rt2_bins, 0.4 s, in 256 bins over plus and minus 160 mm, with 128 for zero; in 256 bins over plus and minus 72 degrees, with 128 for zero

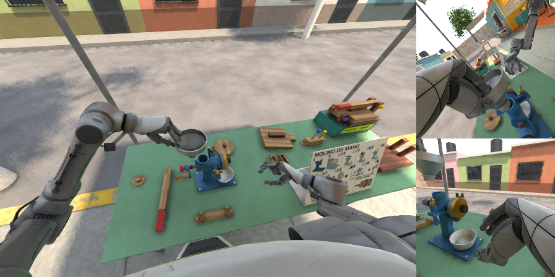R 361 -331 162, 17 67 -72, 93 13 34, 35, tips 14 25 134, 26 76 135, 7 76 135, -11 43 71. L 477 40 358, 1 -39 -92, -1 92 -39, 0, tips 18 -44 133, 27 -57 135, 8 -56 136, -11 -46 60. Base. Head -12 49. Camera 130 -17 761, 64 -13 -75, -20 -98 0

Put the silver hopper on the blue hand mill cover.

0 128 128 128 128 128 128 169 128 128 128 128 128 128 128 128 128 128 128 128 126 102 104 128 127 127 255 128 129 128 128 128 128 128 128 128 128 128 128 128 128 128 128 128
